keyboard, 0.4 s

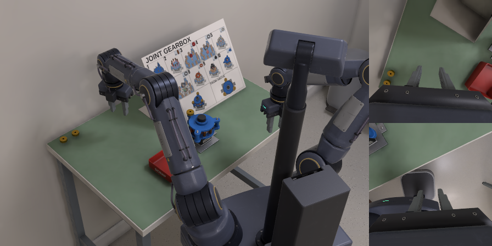R 309 1150 1295, 0 100 0, 91 0 42, 35. L -235 1159 1398, 4 100 7, 91 0 -41, 42. Base. Camera 1282, 0 66 75, 100 0 0

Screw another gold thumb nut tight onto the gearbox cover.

L> a85 f26 s2 i2 q36
